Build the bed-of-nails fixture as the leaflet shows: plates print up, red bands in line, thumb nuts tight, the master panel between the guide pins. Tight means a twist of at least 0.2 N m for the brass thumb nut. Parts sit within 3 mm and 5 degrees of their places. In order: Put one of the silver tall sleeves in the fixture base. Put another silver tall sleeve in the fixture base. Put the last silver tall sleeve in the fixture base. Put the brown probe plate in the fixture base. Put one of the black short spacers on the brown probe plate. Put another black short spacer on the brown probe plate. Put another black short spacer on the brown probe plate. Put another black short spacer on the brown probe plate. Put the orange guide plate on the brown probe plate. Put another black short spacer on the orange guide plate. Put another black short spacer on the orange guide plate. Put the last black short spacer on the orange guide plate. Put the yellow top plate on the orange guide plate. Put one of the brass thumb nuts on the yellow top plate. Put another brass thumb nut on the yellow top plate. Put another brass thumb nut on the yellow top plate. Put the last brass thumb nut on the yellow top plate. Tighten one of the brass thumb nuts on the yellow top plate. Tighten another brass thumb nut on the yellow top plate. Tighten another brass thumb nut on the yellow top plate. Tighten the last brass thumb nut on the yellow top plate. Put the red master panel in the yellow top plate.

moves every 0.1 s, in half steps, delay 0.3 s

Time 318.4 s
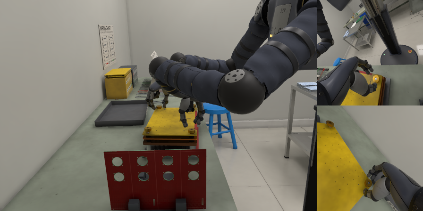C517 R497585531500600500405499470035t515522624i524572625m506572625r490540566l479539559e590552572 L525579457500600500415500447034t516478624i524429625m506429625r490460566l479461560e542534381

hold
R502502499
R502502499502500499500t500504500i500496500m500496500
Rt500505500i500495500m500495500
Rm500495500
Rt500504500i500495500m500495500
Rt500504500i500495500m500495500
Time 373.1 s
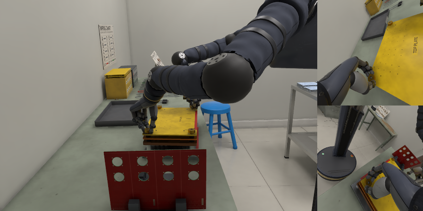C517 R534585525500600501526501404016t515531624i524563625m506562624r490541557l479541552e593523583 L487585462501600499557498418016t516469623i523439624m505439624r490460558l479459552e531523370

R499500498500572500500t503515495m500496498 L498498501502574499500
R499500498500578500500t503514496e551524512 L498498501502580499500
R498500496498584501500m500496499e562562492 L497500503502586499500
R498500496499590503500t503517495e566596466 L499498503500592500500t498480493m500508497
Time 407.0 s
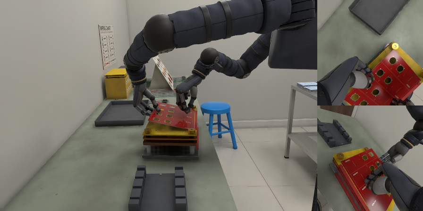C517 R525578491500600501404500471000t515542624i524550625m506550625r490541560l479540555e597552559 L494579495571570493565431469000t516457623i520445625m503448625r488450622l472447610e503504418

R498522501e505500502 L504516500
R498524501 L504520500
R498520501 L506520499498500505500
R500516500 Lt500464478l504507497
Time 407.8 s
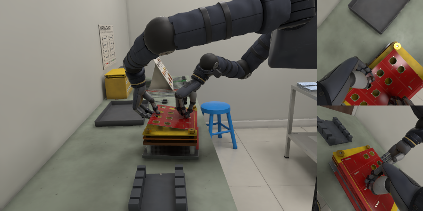C517 R524583491500600500404500471000t515541624i523549625m506549625r490541560l479540555e599553559 L494581496571570493565430470000t516457624i520444625m503448625r488449622l473446610e503505419

L511500500t500504500i500500499m500498499r500498499l500498500
Rt500503499 L506498499t500504500i500499499m500497499r500496500l500497500
L500498500t499508500i500498499m500494500r500492500l500493499
L492500501t499508501i501498500m501496501r500494500l500495499
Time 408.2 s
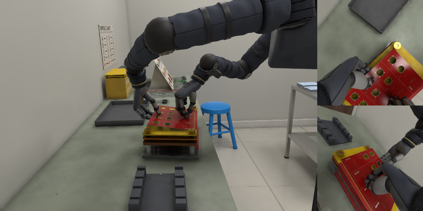C517 R524584491499600500404499471000t515541624i523549625m506549624r490541560l479540555e599553558 L494582495571570493566431470002t516459623i520439626m503445625r487446622l472442611e503505419

Rt500502499 L486500504t499505501i501499500l501496498
Ri500499500 L482502504t500501501i501500500m501498501l500499499
L479502503i500500499m500497500l500501500
L475500502t500499500
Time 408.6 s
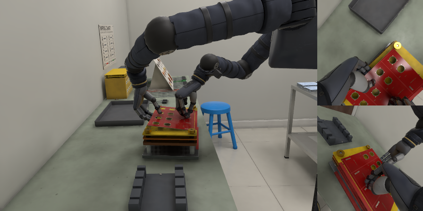C517 R524584491499600500404499471000t515541624i523549625m506549625r490541560l479540555e599553558 L494582495570571493567432470014t515467624i521436626m504441625r487440622l472436610e503505419

R501504502 L471490504i500501500l500501500
R500484500 L480454504e494470507
R502462499t502518492i498492496m499492495r499500501 L490424502i500503500m500501500e493454494
R502470499t505533482i495484491m499485490r499501500 L497442499i500503500e497474493
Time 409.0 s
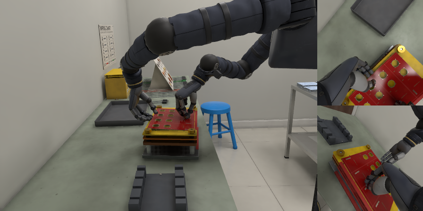C517 R524584492500600500404500471000t515541624i524550625m506549625r490541560l479540555e599553558 L489582496570571493567432470015t515467625i521436625m504438625r487439622l473437609e503506422

R502490499t506540475i493480489m498481487r500501498l500501498
Rt506537477 L500500500
Rt506534478r500501497
Rl500501498
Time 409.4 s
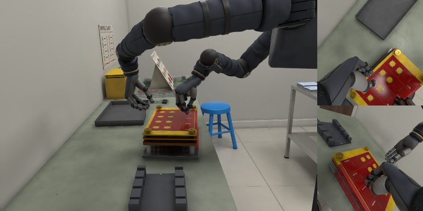C517 R524579492500600500404500471000t515547622i524549625m505547623r490541560l478540555e597552559 L487570497570572493567432470013t515467624i521439625m504439625r487439622l473437609e502500421

Rt505530480i494483491m498484490r500501497
R502498499t503523486i495487494m498488493l500501498
R500498500t501516491i497491496m498492496r500501498l500501498
Rt500508495i499494498m498496498r499501498
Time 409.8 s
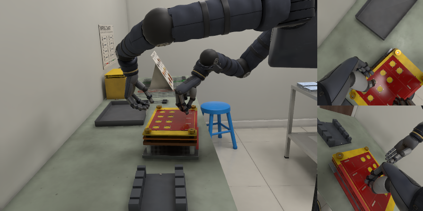C517 R524579492500600500404500471000t516549622i524549625m506547624r490542557l478542552e598551559 L487571497570571493567432470013t515467624i521439625m504439625r487439622l473437609e502500421

Rt499499499i499499500m500501501r499501498l500501498
Rt499491502i500502501m502505503l500500499
Rt498492502r500499502l501499502
R502492505t497490502i501503501m500506502r500499503l501498503 L504492498501500502500t500509500i500492500m500492500r500491500l500491500
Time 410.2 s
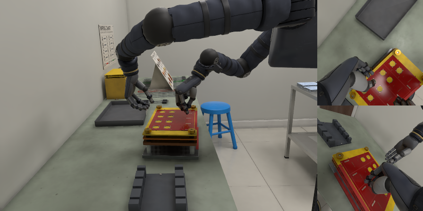C517 R524579492500600500404500471000t515550620i526549625m503545623r490544554l478543550e597551559 L487571497570571493567432470013t515467624i521439625m504439625r487439622l473437609e502500421

R504480514t497478503i502516503m500519504l502497503 L508478494501502506500t500517500i500483500m500484500r500483500l500484500
R511470535t497464503i503528502m499532504r500498505l501497507 L518464487504504520500t500524500i500477500m500478500r500477500l498478500
R519464566t498466502i501529501m500530501r500498508l500499505 L531458482508508538500m500483500l500484500
R526462587t500478500i499522499m501523499l500499504 L541456479512510552500
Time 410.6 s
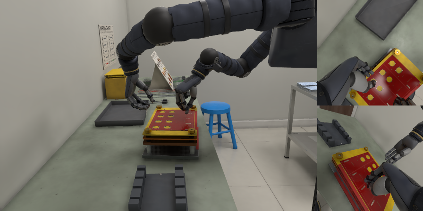C517 R524578492500600500404500471000t516545620i526553626m505548624r490543556l478541551e598551559 L487570496569572493567433470021t515471625i521435625m504435625r487434622l473432609e502499421

R529464594t501491500i498515498r500500504l500500502 L544458480512512556500t500503500l501497500
R527466595i498510497m501505499r500500502 L546462480511514554500r500499500
R524466597i499509497r500500502l501500502 L546464480509514555500e513478459
R524468597e555462565 L539468480508512547500
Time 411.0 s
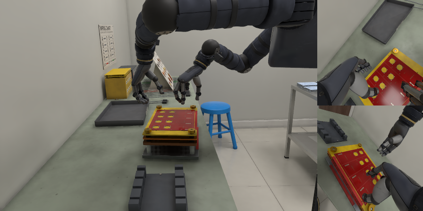C517 R529570507500600500404500471059t513508624i526579629m505584627r490540564l478539557e603547569 L493561492543590495583459462062t515492625i521415625m504415625r487415622l472412609e503492408

R528468597t501501500i499500498 L530474484506508532500
R528468597t501501501i499497499 L520484491502506519500
R525470596 L509494496
R523468595m501499499
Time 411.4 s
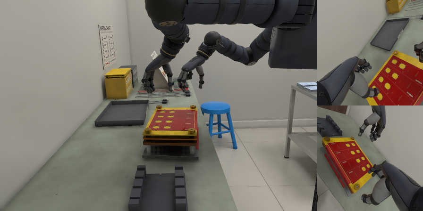C517 R535563529499600501404500471066t514507624i525589627m506586626r490540566l479539559e615541584 L500554488506600500587495452062t515492625i521415625m504415625r487414622l472412609e506487398

R525468594
R522474580
R516482556
R509490531
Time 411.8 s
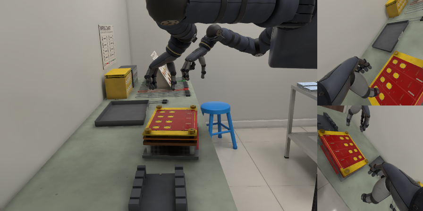C517 R541556550500600500404500471063t515508625i524585626m506585625r490540566l479539559e629531594 L502553487500600500587500450062t515492625i521415625m504415625r487414622l472412609e507487397

R503496512
hold
hold
hold
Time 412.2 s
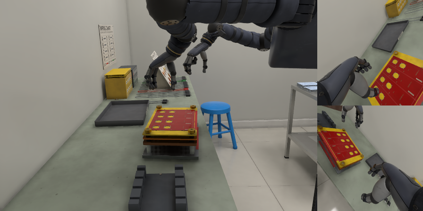C517 R544552561500600500404500471062t515508625i524585626m507585625r490540566l479539559e638525598 L502552487500600500587500450062t515492625i521415625m504415625r487414622l472412609e507487397

hold
hold
hold
hold
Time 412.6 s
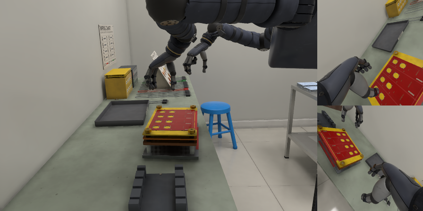C517 R544552561500600501404500471062t515508625i524585626m507585625r490540566l479539559e638524598 L502552487500600500587500450062t515492625i521415625m504415625r487414622l472412609e507487397

hold
hold
hold
hold
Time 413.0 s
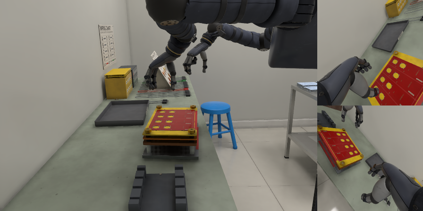C517 R544552561500600501404500471062t515508625i524585626m507585625r490540566l479539559e638525598 L502553487500600500587500450062t515492625i521415625m504415625r487414622l472412609e507487397

done
